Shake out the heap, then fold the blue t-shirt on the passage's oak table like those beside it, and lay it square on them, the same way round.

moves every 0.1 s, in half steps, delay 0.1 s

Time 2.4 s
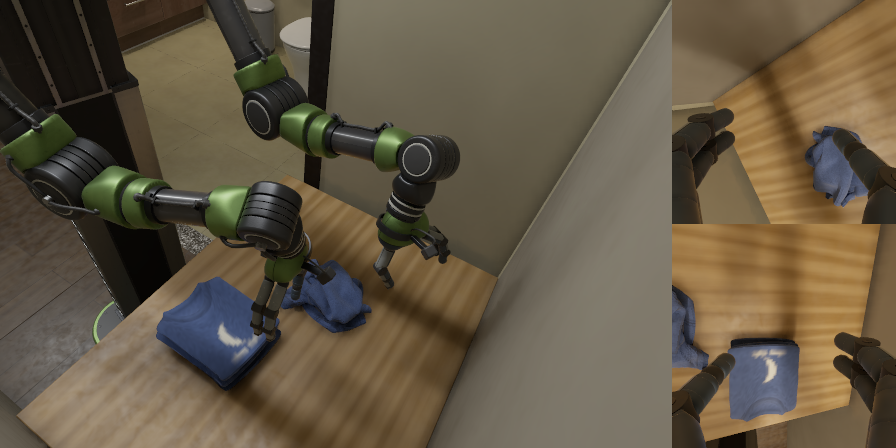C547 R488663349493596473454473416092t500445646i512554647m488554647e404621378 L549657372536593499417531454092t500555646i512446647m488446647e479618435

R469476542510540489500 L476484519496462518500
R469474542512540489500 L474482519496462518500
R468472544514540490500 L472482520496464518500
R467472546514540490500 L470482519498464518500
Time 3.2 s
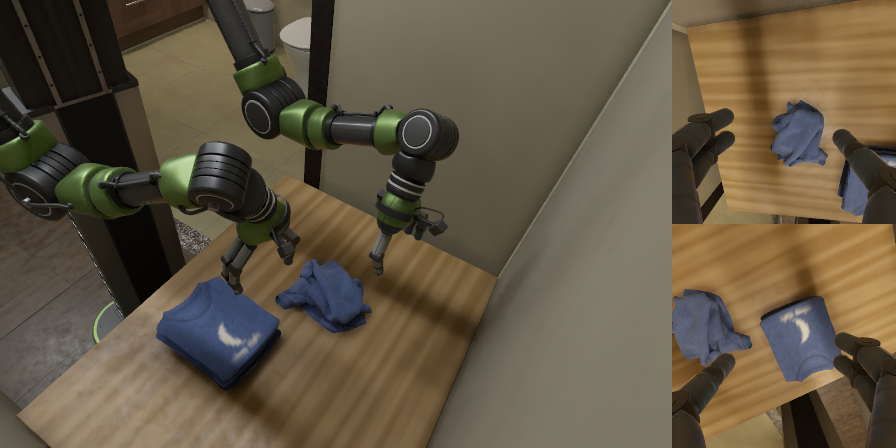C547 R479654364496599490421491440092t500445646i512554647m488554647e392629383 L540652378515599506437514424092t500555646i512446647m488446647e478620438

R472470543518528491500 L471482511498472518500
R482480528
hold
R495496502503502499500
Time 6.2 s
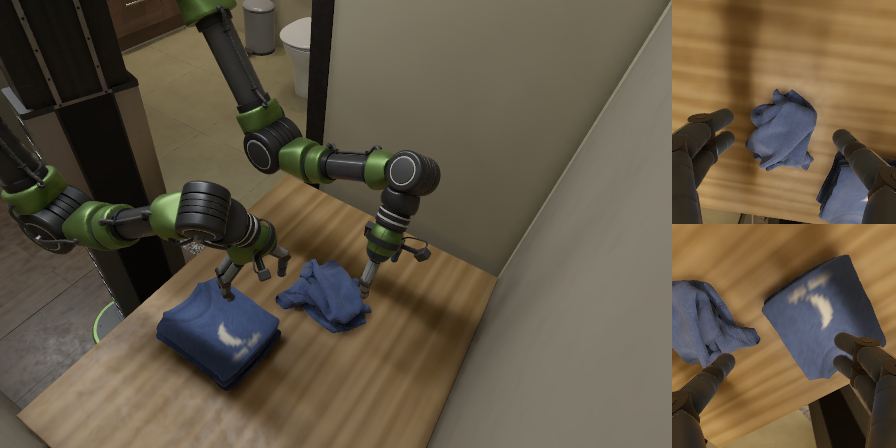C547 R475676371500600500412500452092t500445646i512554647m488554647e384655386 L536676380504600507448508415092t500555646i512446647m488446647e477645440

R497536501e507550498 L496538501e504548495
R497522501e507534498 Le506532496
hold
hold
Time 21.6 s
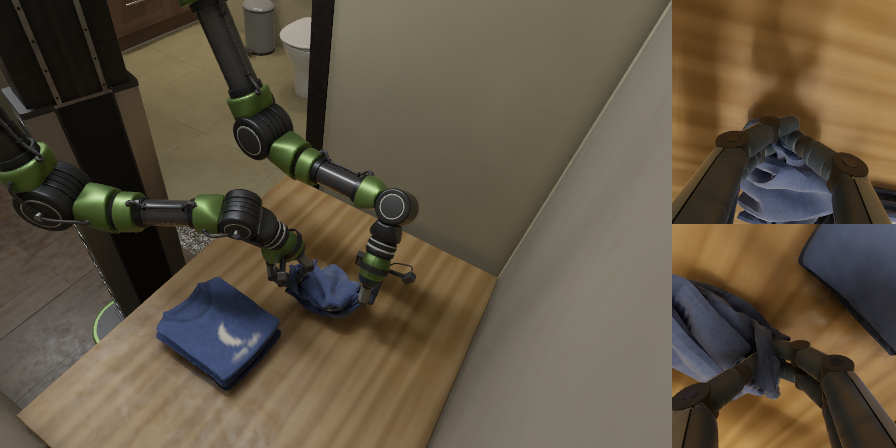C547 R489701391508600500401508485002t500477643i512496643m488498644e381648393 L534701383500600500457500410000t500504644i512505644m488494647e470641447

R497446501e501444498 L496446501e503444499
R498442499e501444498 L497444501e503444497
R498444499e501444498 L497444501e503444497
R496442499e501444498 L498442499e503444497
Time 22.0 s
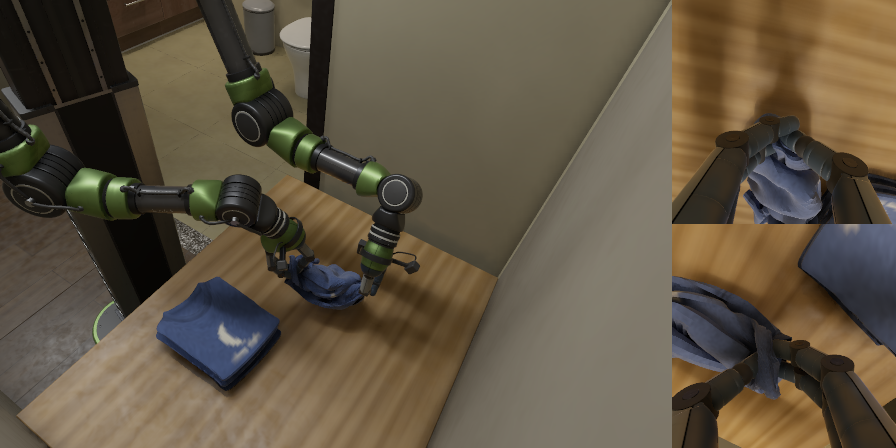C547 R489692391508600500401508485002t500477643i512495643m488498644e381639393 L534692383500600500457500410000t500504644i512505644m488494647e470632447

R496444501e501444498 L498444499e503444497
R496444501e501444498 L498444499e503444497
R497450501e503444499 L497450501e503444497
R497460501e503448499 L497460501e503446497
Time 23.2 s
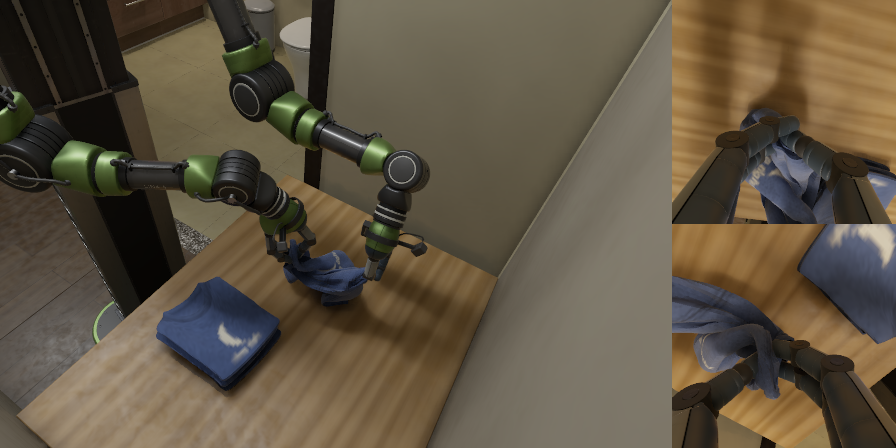C547 R489679391508600500401508485002t500477643i512495643m488498644e380623393 L534679383500600500457500410000t500504644i512505644m488494647e471617447

hold
hold
hold
hold
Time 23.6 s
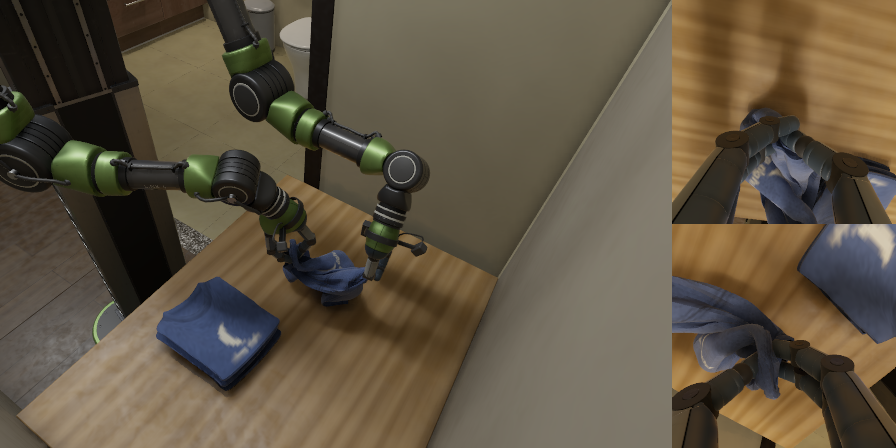C547 R489679391508600500401508485002t500477643i512495643m488498644e380623393 L534679383500600500457500410000t500504644i512505644m488494647e470617447

hold
hold
hold
hold
hold
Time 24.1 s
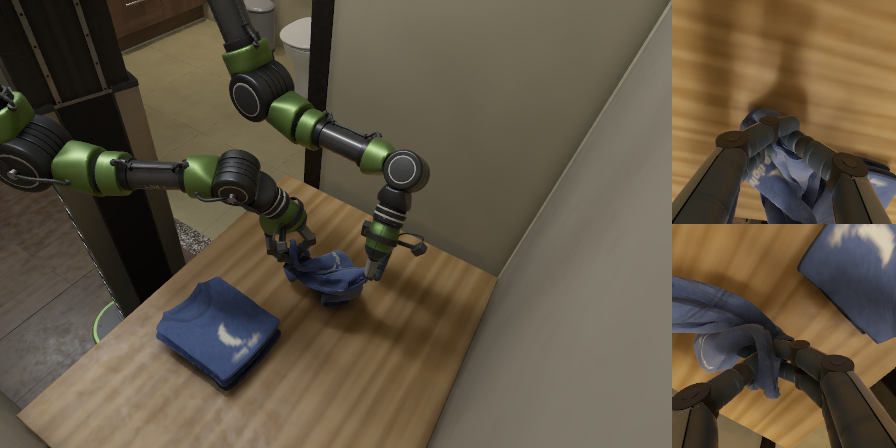C547 R489679391508600500401508485002t500477643i512495643m488498644e380623393 L534679383500600500457500410000t500504644i512505644m488494647e470617447

hold
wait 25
R496476505 L506476506499498497500
R496452511501498503500 L514454513499496497500
R494434517501496503500 L523436520497494497500
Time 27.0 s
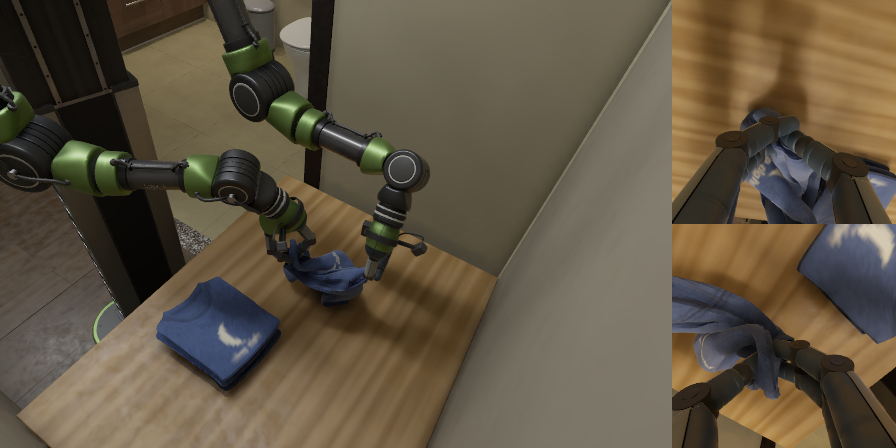C547 R489679392508600500401508485002t500477643i512495643m488498644e380623393 L535679383500600500457500410000t500504644i512505644m488494647e470617447

R494430517501496504500 L524432523497492497500
R492428516499496504500 L526430522498492495500
R492428516499496504500 L526430522498490495500
R492428516499494504500 L524430521498492495500
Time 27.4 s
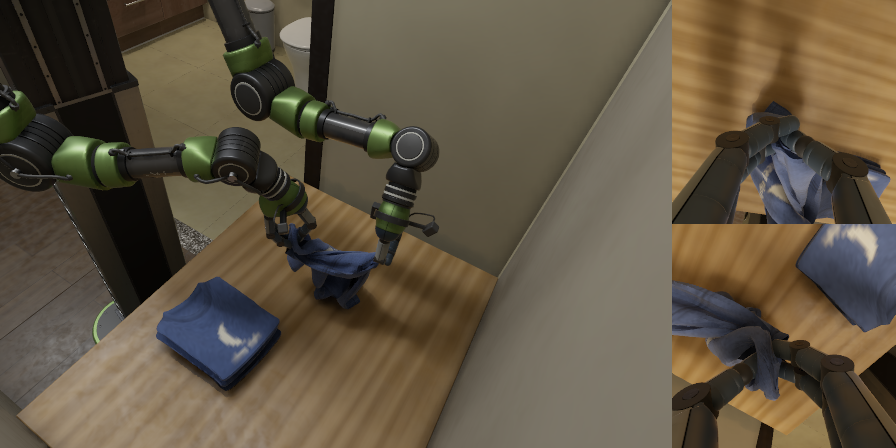C547 R488668394506600501402506483002t500478643i512495643m488498644e381623394 L539668386502600498460499408000t500504644i512505644m488494647e471617449

R491428514501494504500 L524430523497492497500
R491428514 L524428523497492497500
R489428513501496504500 L524428523497492497500
R489430513501496504500 L522428522498492495500
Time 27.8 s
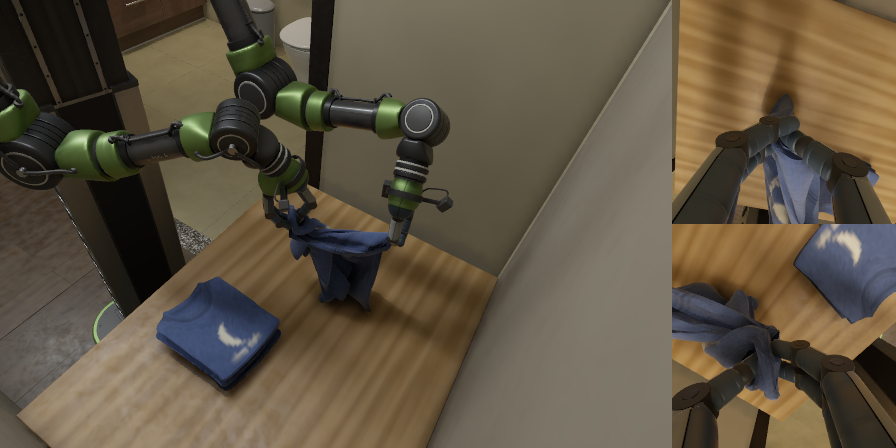C547 R487655397504600501402504480002t500478643i512495643m488498644e384622394 L544656390505600496465498406000t500504644i512505644m488494647e473616450

R488430511500496506500 L522428522498490495500
R488430511501496504500 L522428522498490495500
R486428510499494502500 L522428522498492495500
R486428510501494498500m500478486 L519428524498494495500
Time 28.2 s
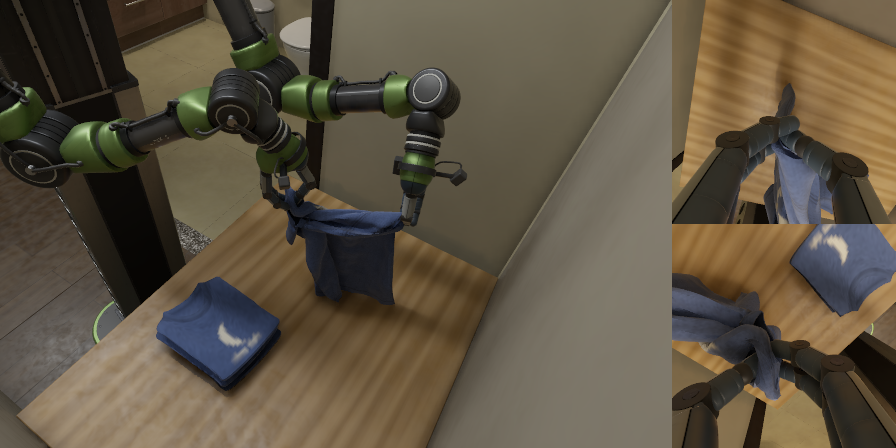C547 R486644399501600501403501477002t500478643i512495643m488498644e388621395 L548644394508600495470497405000t500504644i512505644m488494647e476615451

R486428510502494494500 L519428524496494492500
R484430509501494492500 L519428524494494492500
R481430506501492490500 L519428524493494491500
R479430505502492488500 L517428523493494491500
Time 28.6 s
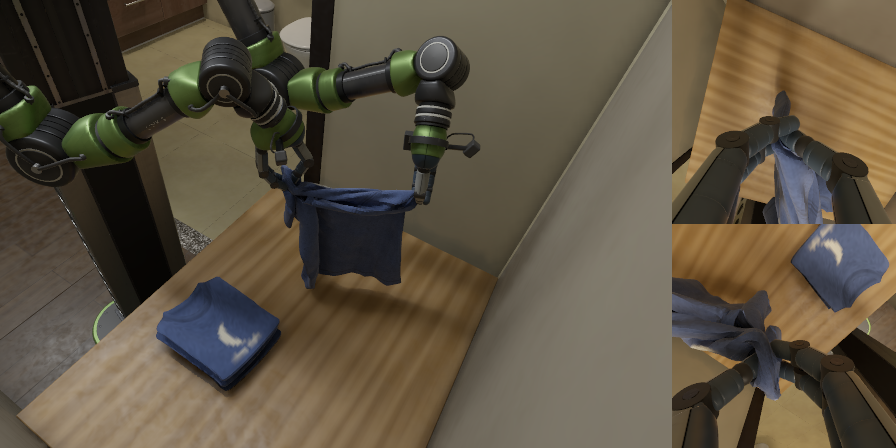C547 R484634400504600501403504474002t500478643i512495643m488498644e389620395 L552634397511599493473496404000t500504644i512505644m488494647e478614451

R480428504502492488500 L515426524493496489500
R480428504502494488500 L517426525493496489500
R478428501502494488500 L517426525493496489500
R478430501504494489500 L517428525493494491500
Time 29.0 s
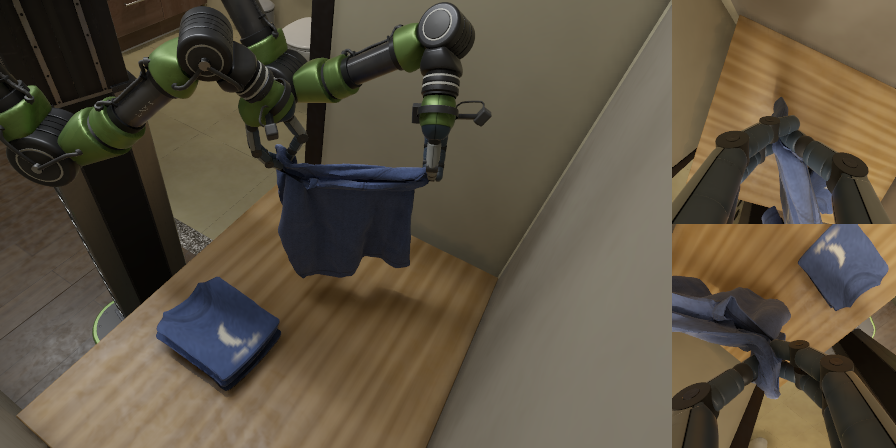C547 R482621401511599502405512470001t500478643i512495643m488498645e390620394 L555621402518598489476493403000t500504644i512505644m488494647e482613453

R477430500504494489500 L517428525493494491500
R475430500501494490500 L517426525495494490500
R475432500501494490500 L516430522495496490500
R479452499 L511448517
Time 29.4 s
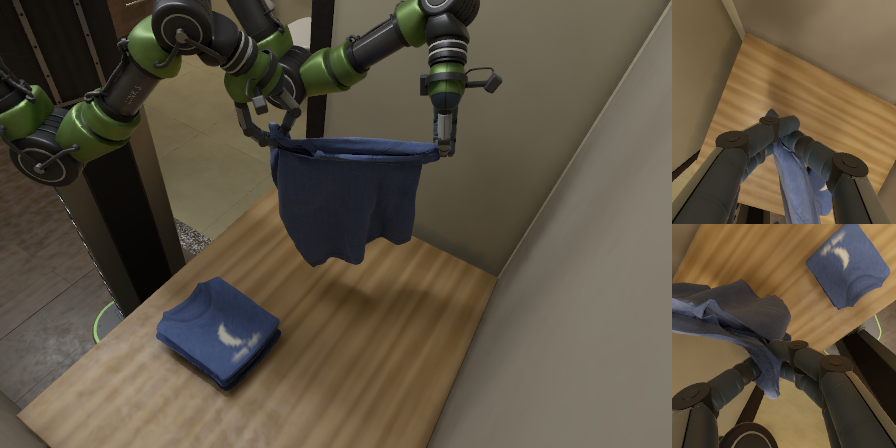C547 R479611401517598504407518467001t500478643i512494643m488498645e391619394 L558611405522597486478491403000t500504644i512505644m488494647e484611453

R484474499501498496500 L507470511498498495500
R490490499
Lt500470479
hold
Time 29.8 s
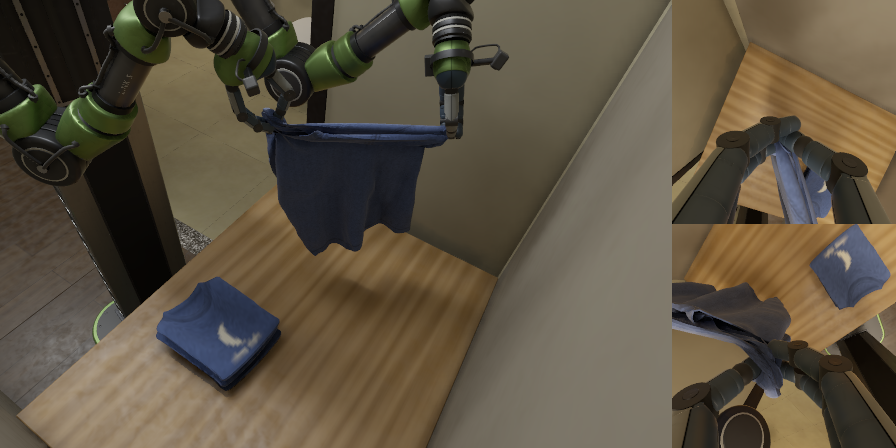C547 R478605401521598505409521465001t500478643i512494643m488498645e393619394 L559605407525596485479490403000t500503644i512506643m488494647e487610454

hold
hold
hold
hold
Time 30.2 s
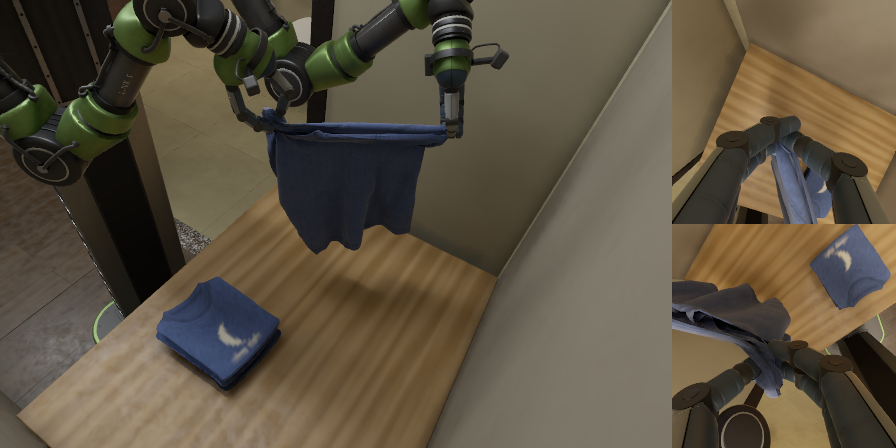C547 R478605401521598505409521465001t500478643i512494643m488498645e393619394 L559605407525596485479490403000t500503644i512506643m488494647e487610454

hold
hold
hold
hold
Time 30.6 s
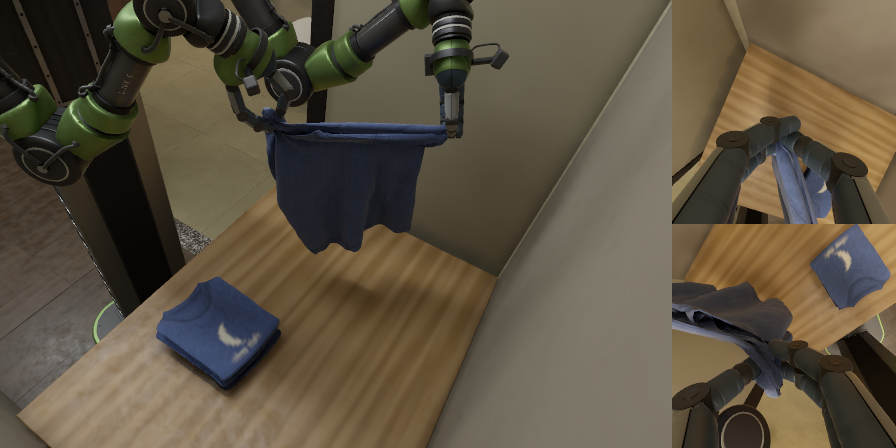C547 R478605401521598505409521465001t500478643i512494643m488498645e393619394 L559605407525596485479490403000t500503644i512506643m488494647e487610454

hold
hold
hold
hold
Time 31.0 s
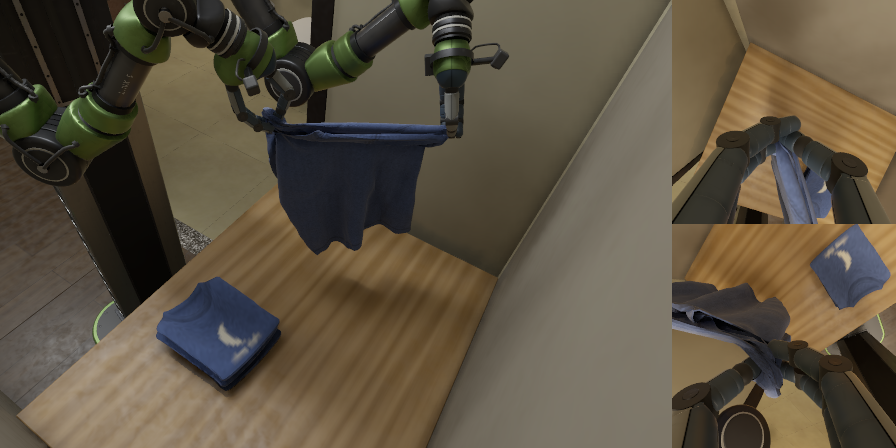C547 R478605401521598505409521465001t500478643i512494643m488498645e393619394 L559605407525596485479490403000t500503644i512506643m488494647e487610454

hold
hold
hold
hold
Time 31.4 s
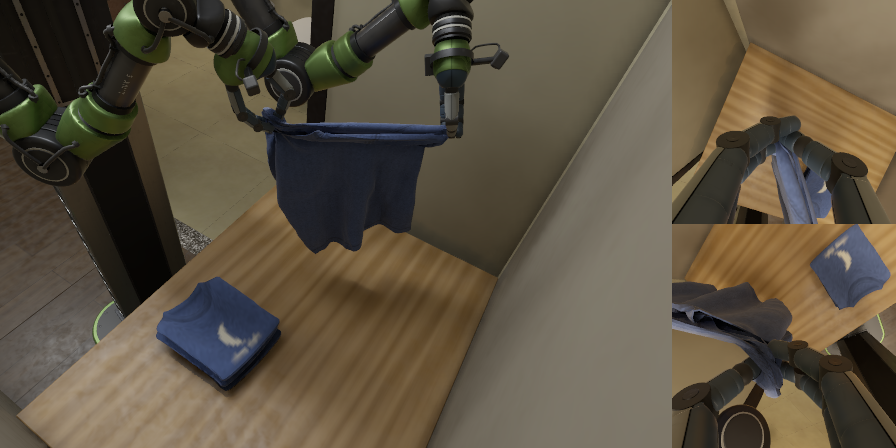C547 R478605401521598505409521465001t500478643i512494643m488498645e393619394 L559605407525596485479490403000t500503644i512506643m488494647e487610454

hold
hold
hold
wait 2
R492502499 L500502500
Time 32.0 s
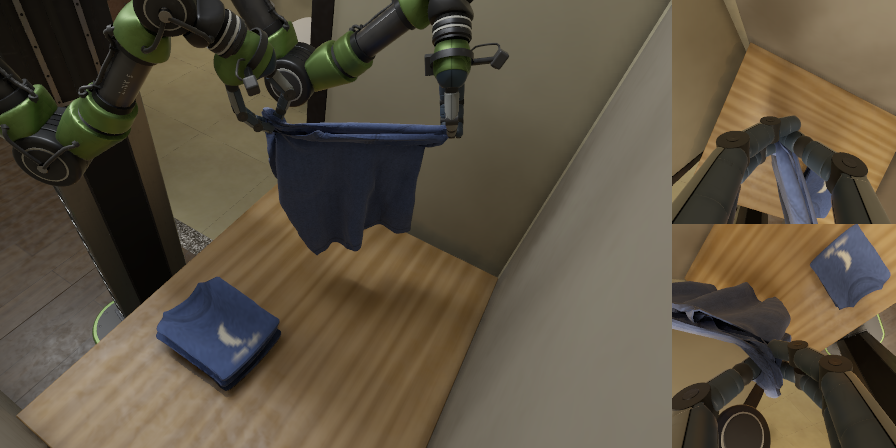C547 R478605401521598505409521465001t500478643i512494643m488498645e393619394 L559605407525596485479490403000t500503644i512506643m488494647e487610454

R492514499e498514499 L500514500e503512499
R492530499e498530499 L502530501e503528499
R492548499e496546499 L502548501e502544501
R494564500e490556499 L503562499e497554501
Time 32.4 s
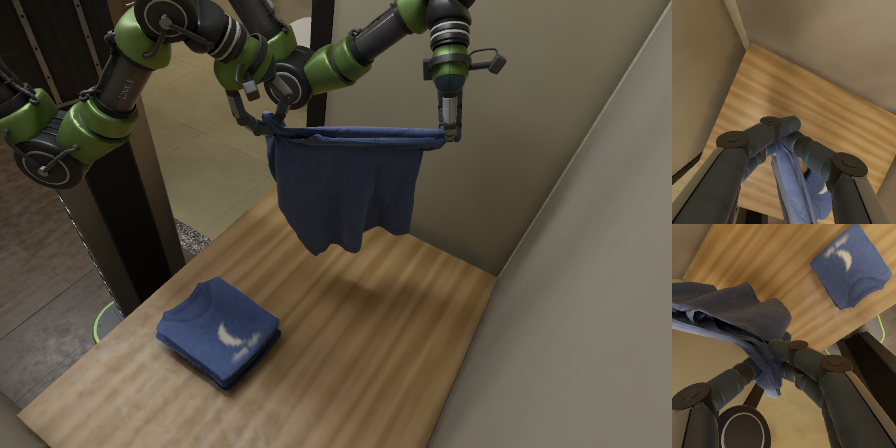C547 R478608401521598505409521465001t500478643i512494643m488498645e393621394 L559608407525596485479490403000t500503644i512506643m488494647e486612454

R494564500e492558499 L503562499e499556502
R494562500e494558500 L502560501e500556500
R492556499e496556499 L502556501e502554501
R492552499e498554499 L502552501e504552499
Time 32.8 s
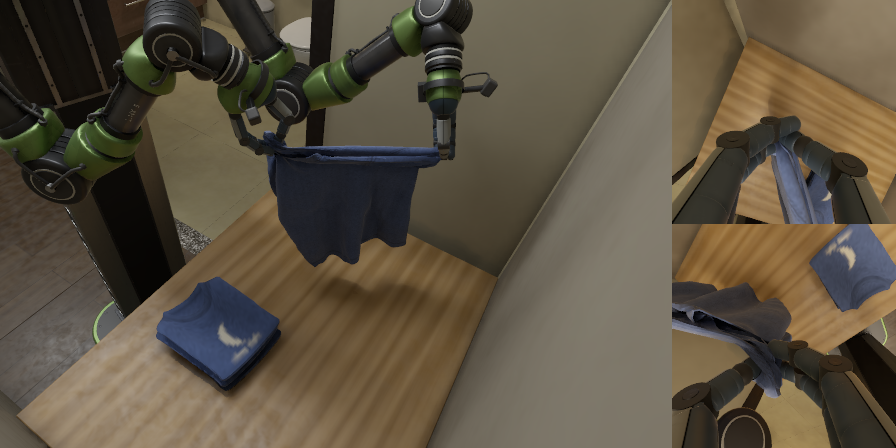C547 R478618401521598505409521465001t500478643i512494643m488498645e392630394 L559618407525596485479490403000t500503644i512506643m488494647e486621454

R492552499e498554499 L502550501e504550499
R494550500e500554500 L502548501e504550499
R494546500e504552499 L502544501e507548498
R494534500e509544499 L502532501e510540497
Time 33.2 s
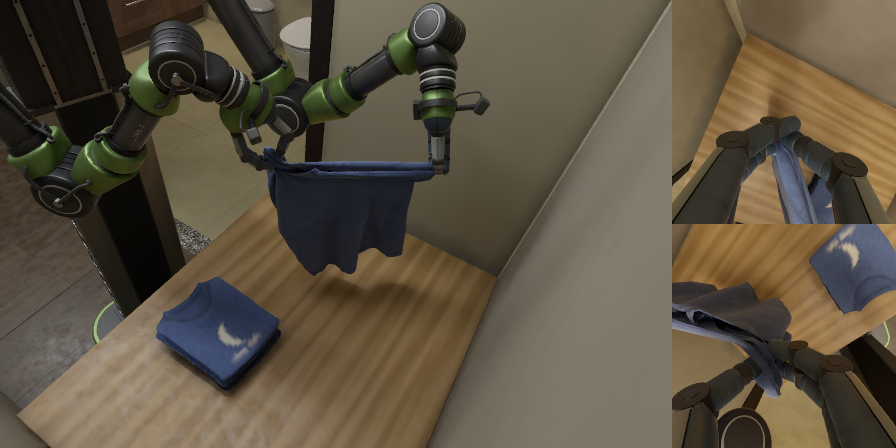C547 R478627401521598505409521465001t500478643i512494643m488498645e392638394 L559627407525596485479490403000t500503644i512506643m488494647e486629454

hold
hold
hold
L500500500
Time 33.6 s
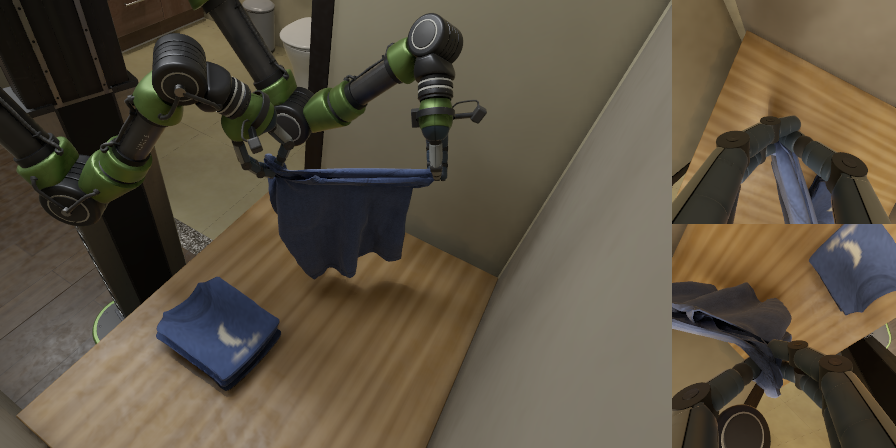C547 R478630401521598505409521465001t500478643i512494643m488498645e393644394 L559630407525596485479490403000t500503644i512506643m488494647e487635454

hold
hold
hold
R503502522502496501500 L507504530504496499500
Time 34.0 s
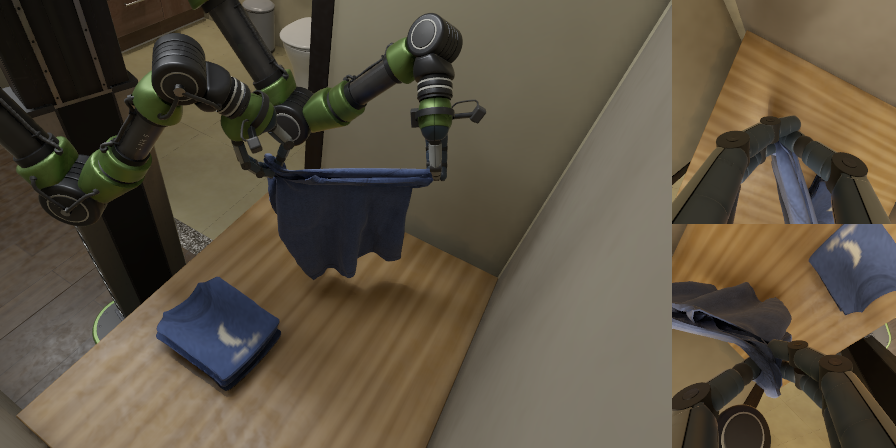C547 R478630401521598505409521465001t500478643i512494643m488498645e393644394 L559630407525596485479490403000t500503644i512506643m488494647e487635454

R514504545502492501500 L509508560510492497500
R523506563502490501500 L511514578512490496500
R523510567502490501500 L511518578514488496500
R522514565504490501500 L509522565514488496500
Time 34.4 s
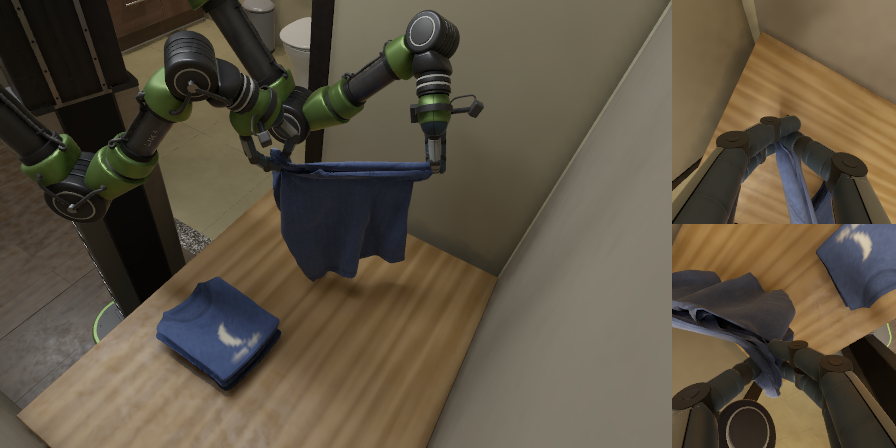C547 R481631409520598507410521461001t500478643i512494643m488498645e395643396 L560632417527596491484495401000t500503644i512506643m488494647e486636457

R518516557504490501500 L505526546514488496500
R516518546504488499500 L502532524511492498500
R510520537504488499500 L500538506
R504524525 L498546493502500501500
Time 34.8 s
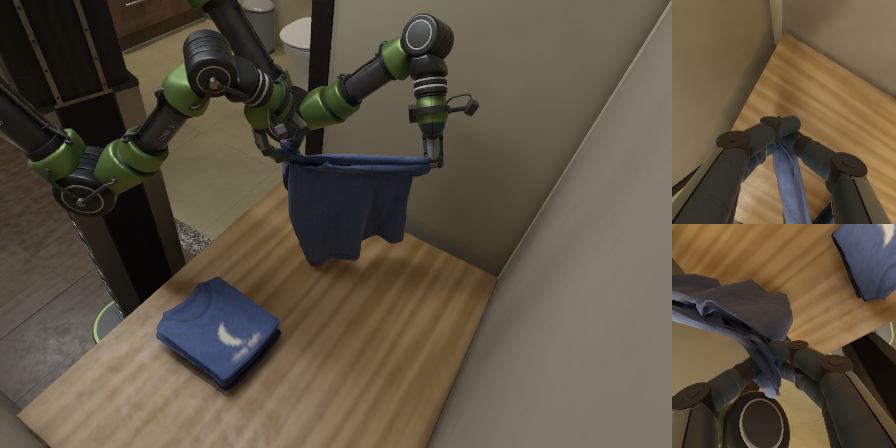C547 R485633418519598510413521455001t500478643i512494643m488498644e396642398 L561636423528596498489502401000t500503644i512506643m488494647e483638458

R499528516502494501500 L497556484500502500500
R495536509 L497564478499504502500
R494542506 L495568471499504502500
R492552504 L495570466497506501500
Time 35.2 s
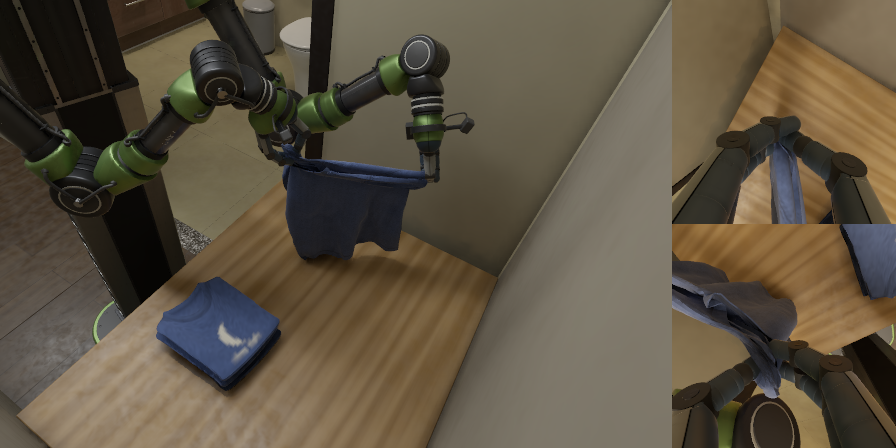C547 R485638420518598511414521453001t500478643i512494643m488498644e395643398 L561645421527596498488502401000t500503644i512506643m488494647e480639458

R492558504 L496570463
R493564502 L495570465497504501500
R493568502 L493566464497504501500
R493568502501500498500 L493562464
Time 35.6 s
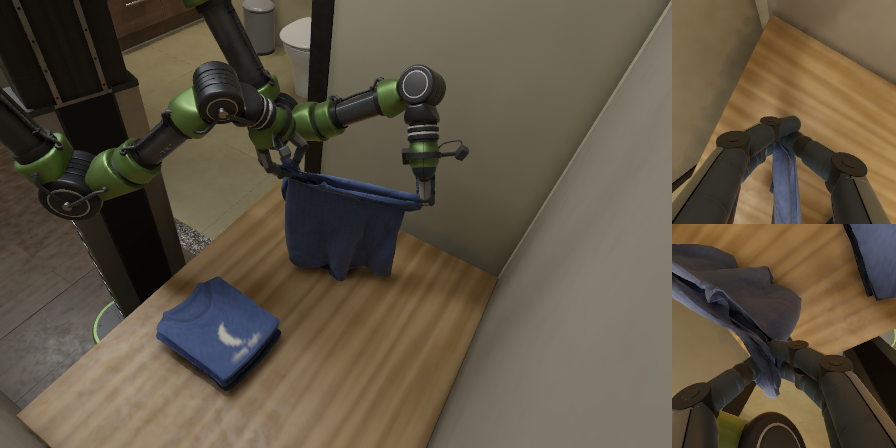C547 R485647420518598511414521453001t500478643i512494643m488498644e389645398 L561656415526596496485500401000t500503644i512506643m488494647e476641458

R493568502 L493560464496504499500
R494566500 L494556462496504499500
R494564498500502500500 L493554459496504499500
R495562496501502504500 L491552459496504499500
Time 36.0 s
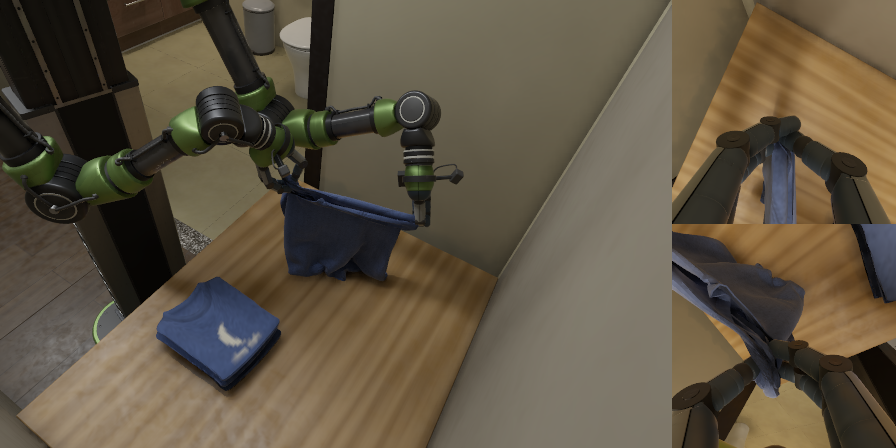C547 R484659420518598512414522453001t500478643i512494643m488498644e382648397 L560667408526596494483499401000t500503643i512506643m488494647e472643457

R495560496 L492552457496504499500
R496560494500502506500 L490550454496504499500
R494558492498504506500 L490550454496502501500
R494558487498504506500 L489550452496502501500
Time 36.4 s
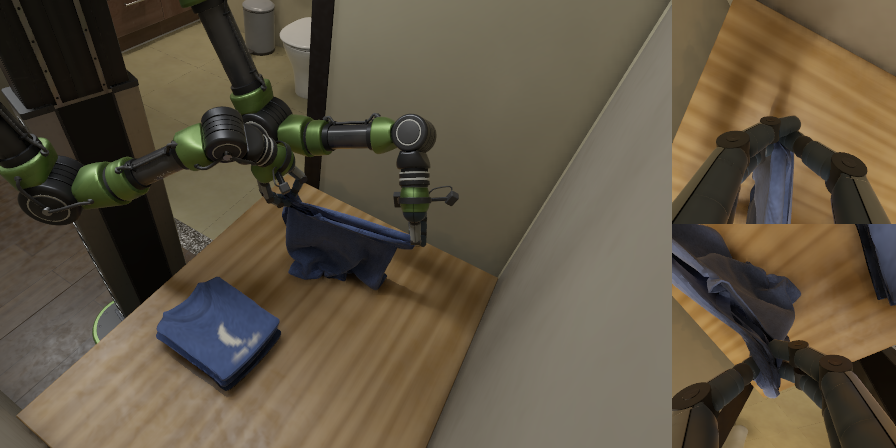C547 R484669419515598511413519454001t500478643i512494643m488498644e380648397 L559676401526596492481497402000t500503643i512506643m488494647e471643456

R494558487498504506500 L489550452494502498500
R494558485500504506500 L490548450494504498500
R495558483500504506500 L490546450
R496558482500504506500 L490546450496504499500
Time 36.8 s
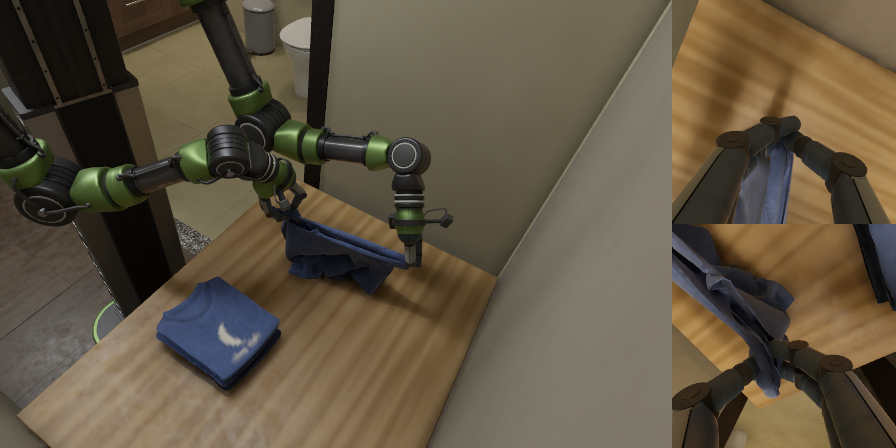C547 R484677417513599510412516456001t500478643i512494643m488498644e378648397 L557684394526596489480495402000t500503643i512506643m488494647e470644455

R496558482498504506500 L489546447496504499500
R494558481498504506500 L489546447496504499500
R494558481498504506500 L489546447496504501500
R496558482500504506500 L488544449496502501500
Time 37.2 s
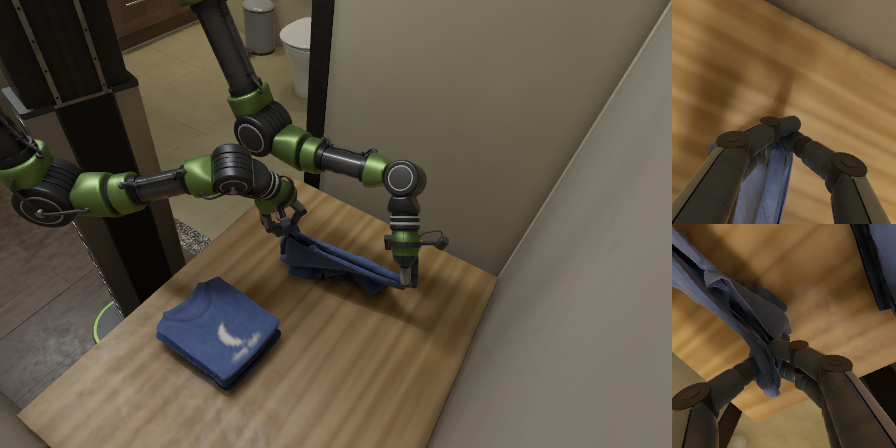C547 R484686414509599509410513458001t500478643i512494643m488498645e378649396 L556692385525596487477493403000t500502643i512506643m488494647e470643452

R496558482500504506500 L490544450494502498500
R498558482500504506500i500481487 L490544448495504496500
R498558482498504506500 L490544448
R500556483498504506500 L489542447498504495500
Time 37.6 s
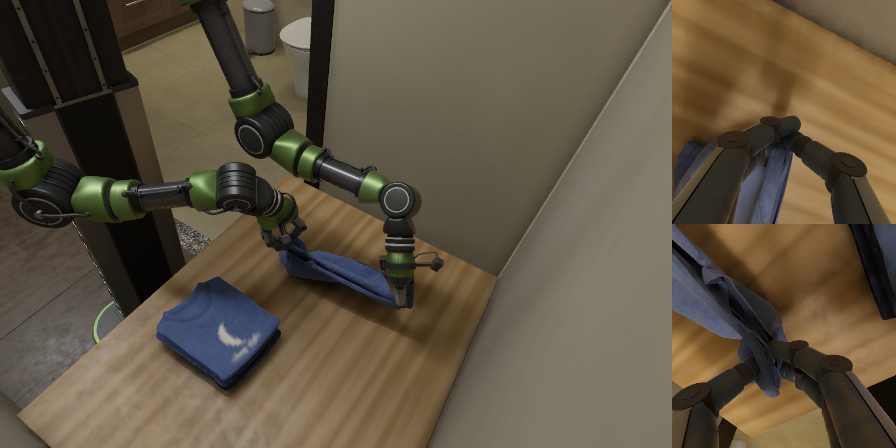C547 R484695411506599509409509460001t500478643i512494643m488498645e378649395 L554699377525596485476491403000t500502643i512506643m488494647e471642449

R500556481496506505500 L489542447
R500556481497506503500 L489540445498504495500
R503556480497508503500 L489540445
R503556480497508503500 L487540445499504496500
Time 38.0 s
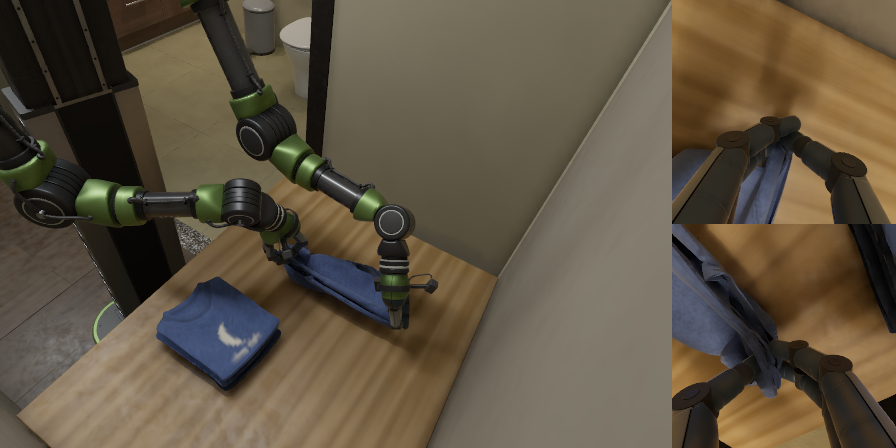C547 R485704408504600507408506462001t500478643i512494643m488498645e380648395 L553707369527595484474491404000t500502643i512506643m488494647e472640445

R505554479497508503500 L487540445499504496500
R505554479497508503500 L488540443498504495500
R505552479497506501500 L489536445
R501538484497504501500 L492524461
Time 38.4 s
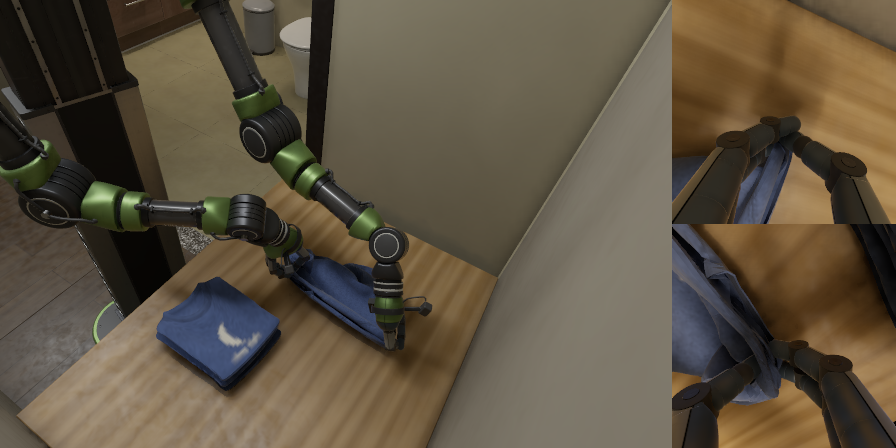C547 R487714403502600505406504467001t500478643i512495643m488498645e383647395 L550715359528594483471491405000t500502643i512506643m488494647e476636438

L495510477
L499500491499500497500
hold
R495502502
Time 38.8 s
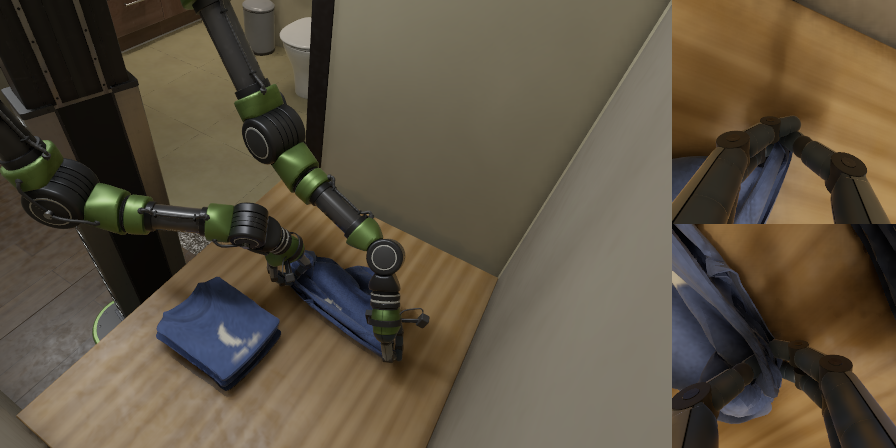C547 R487716402502600504405504468001t500478643i512495643m488498645e384647394 L550717357529594482471491405000t500502643i512506643m488494647e477634436

hold
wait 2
R495504502 L494496500
R496508501 L488498504
R497510501 L484500509
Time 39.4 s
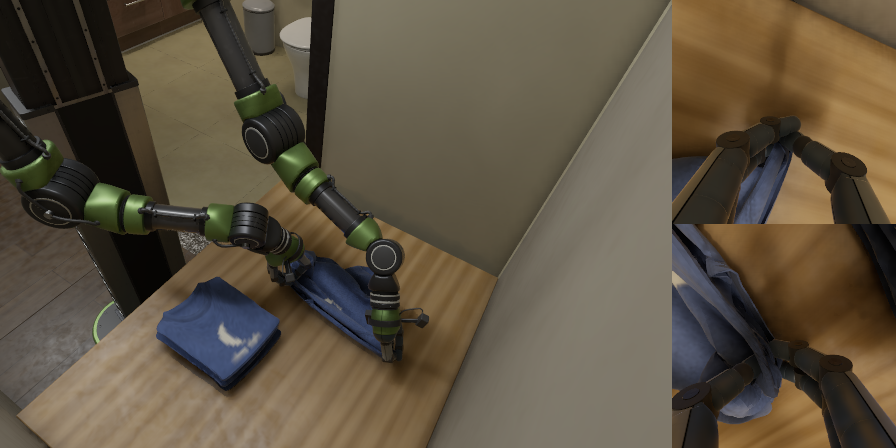C547 R487716402502600504405504468001t500478643i512495643m488498645e384647394 L550717357529594482471491405000t500502643i512506643m488494647e477634436

R497512501 L483502511
hold
L492500504
hold
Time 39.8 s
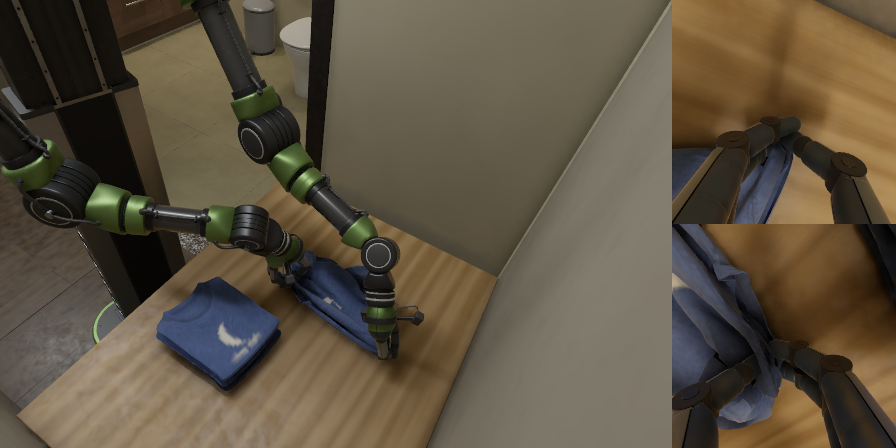C547 R487718402502600504405503468001t500479643i512495643m488498645e384647394 L548718358530594482471491405000t500502643i512506643m488494647e475636438

hold
hold
Rt500527487i500482488m500479487 Lt500473481i500516489m500528484
Rt500516494i500499496m500495495 Lt500488491i500501496m500513491
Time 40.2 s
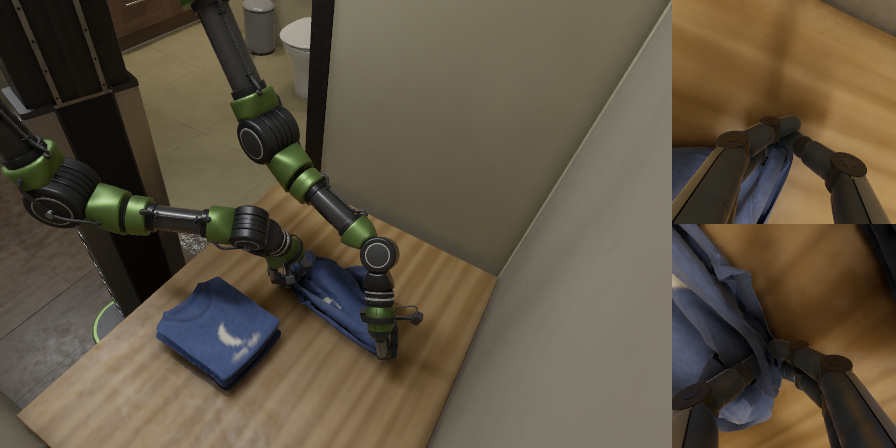C547 R487718402502600504405503468001t500479643i512495643m488498645e384647394 L547718358530594482471491405000t500502643i512506643m488494647e474637438

Rt500498501i500525503m500521502 Lt500514500i500478502m500489498
Rt500486503i500533503m500535502 Lt500528502i500466503m500478499
Rt500481504i500532503m500534501 Lt500531504m500475500
Rt500486502i500522501m500521500 Lt500522502i500479502
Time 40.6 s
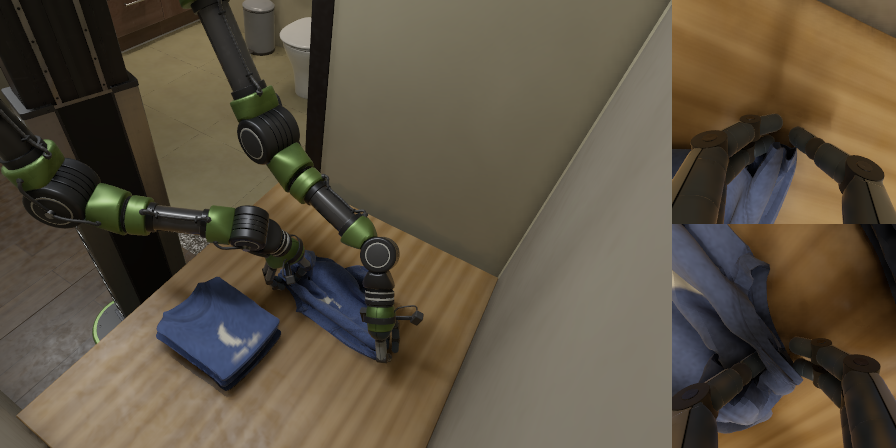C547 R487718402502600504405503468031t500472645i512519646m488522647e384647394 L548718358530594482471491405021t500520644i512483645m488480646e474637438

Rt500495500i500511500m500508499 Lt500508500m500492500
Rt500499500m500501500 Lt500501500m500499500
Rt500501500
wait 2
R497478497 L497480503
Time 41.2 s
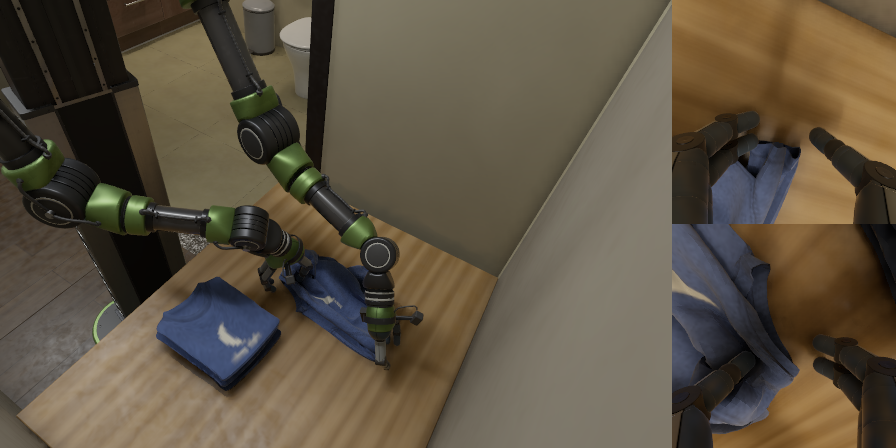C547 R487718402502600504405503468053t500464646i512535647m488535646e384647394 L548718358530594482471491405046t500532645i512470646m488469646e474637438

R497458497 L496462505
R495442496 L496448505
R495438496 L495444507
R495436496 L497444508
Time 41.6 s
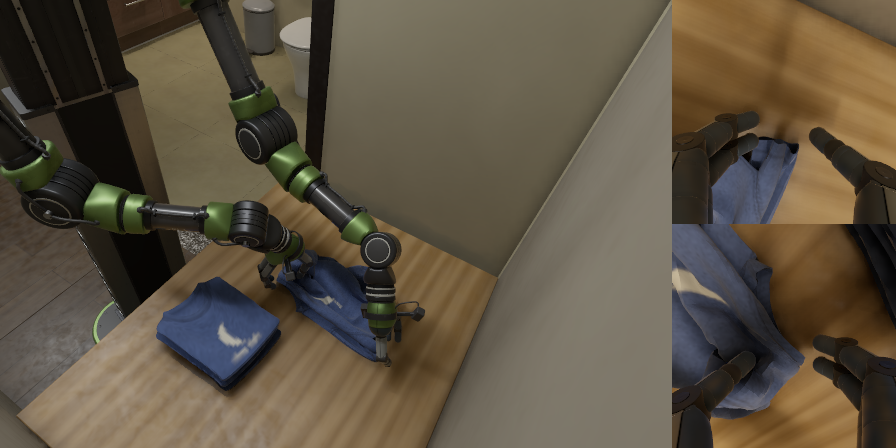C547 R487713402502600504405504468053t500464646i512535647m488534646e383647394 L547713359530594482471491405046t500532645i512469646m488469646e473638439

R496436494 L498444506
R496436494 L498444506
R496436494 L498444506
R496436494 L498442506
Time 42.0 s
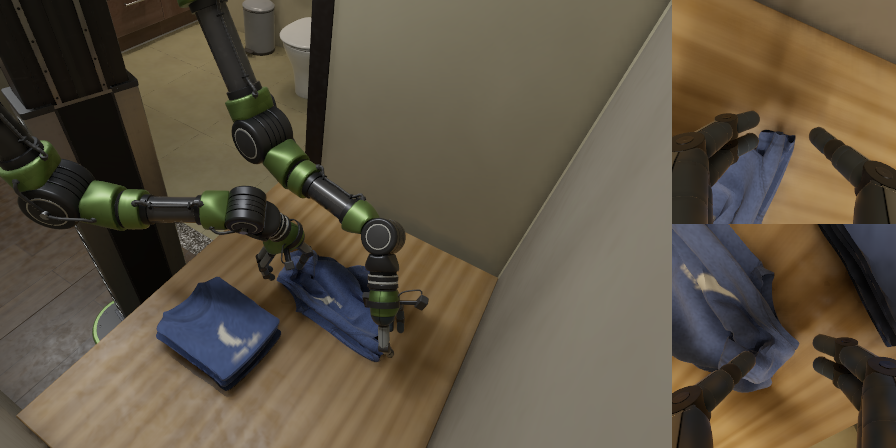C547 R487703401502600504405504468053t500464646i512535647m488534646e382647394 L547705360530594482471491405046t500532645i512469646m488469646e471640442

R495440496 L498446506
R497456497 L496460505
L497478503
R498490499
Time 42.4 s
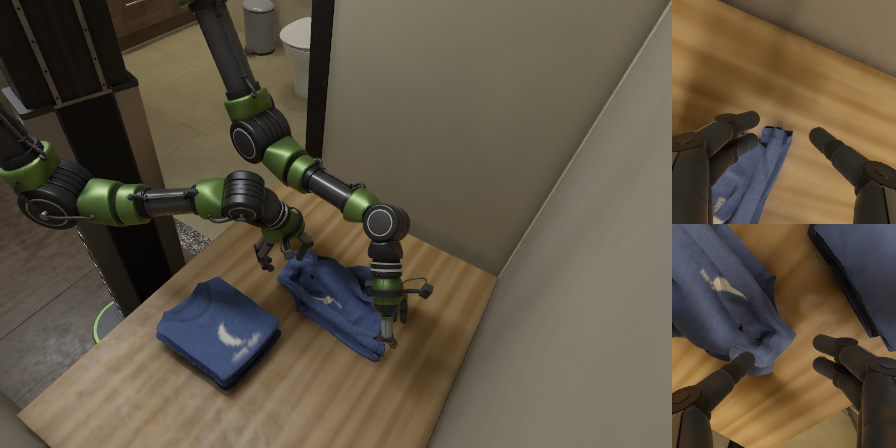C547 R487693400502600504405504468053t500464646i512535647m488534646e383647394 L547696360530594482471491405046t500532645i512469646m488469646e469641443

hold
hold
hold
R487488476498498499500t500492500i500508500m500509500 L502476530503500503500t500509500i500491500m500491500
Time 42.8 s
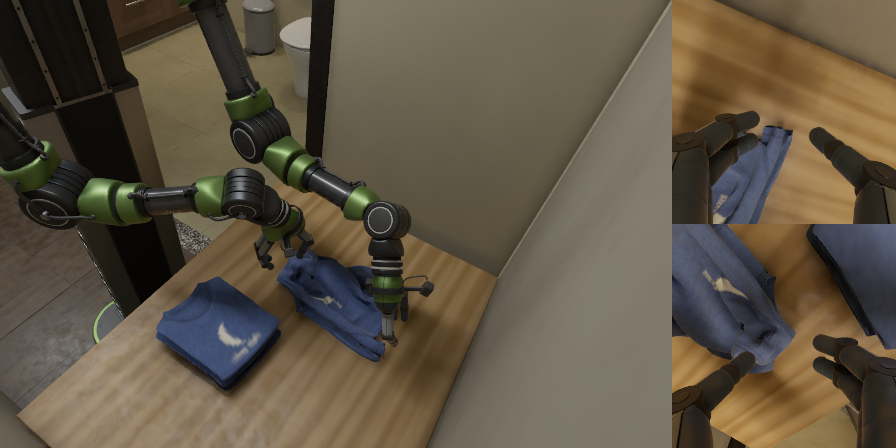C547 R487693400502600504405503468053t500464646i512535647m488534646e383647394 L547695360530594482471491405046t500532645i512469646m488469646e469641443

R476476454498494499500t500490500i500510500m500510500 L507456560506500508500t500513500i500486500m500487500
R470468435498492499500i500508500 L507440583507500511500
R472466429497490501500 L505438590508500513500
R478468429496490501500 L500440591508500513500
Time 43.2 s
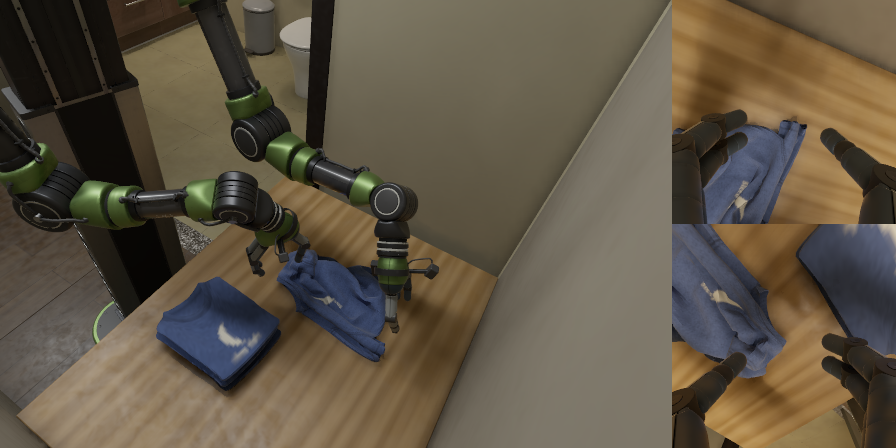C547 R483688391502600503407503464071t500455646i512544647m488544646e380648392 L549688371525596485471492405070t500545645i512457646m488457646e469642447

R486470432495490502500 L494446591508500513500
R493472436496490501500 L487454587508500513500
R499476441497490501500 L478460581508500513500
R508482446497490501500 L468472576511502512500
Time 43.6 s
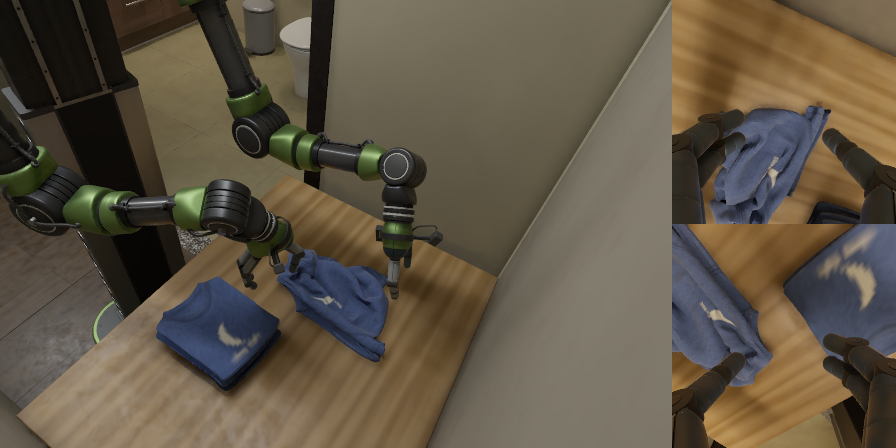C547 R482685382501600501409502459072t500455646i512544647m488544646e381648390 L548680384519598488472494404072t500545645i512456646m488456646e469643451

R514486452497490501500 L459480570509502511500
R523492457496492501500 L450488565509504511500
R529494459494492498500 L444494563507504511500
R535498461495492496500 L440496562507504509500
